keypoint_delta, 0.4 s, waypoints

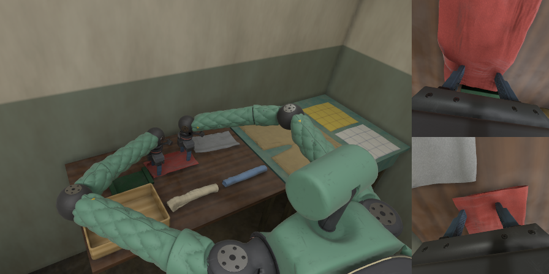R -34 1058 1185, -1 100 2, 48 2 -88, 66. L -176 1059 1066, -1 100 0, 48 1 -88, 68. Camera 1073, 5 62 79, 100 -7 0

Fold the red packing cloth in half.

R500501500502499496498499504 L496501504507502492494500513
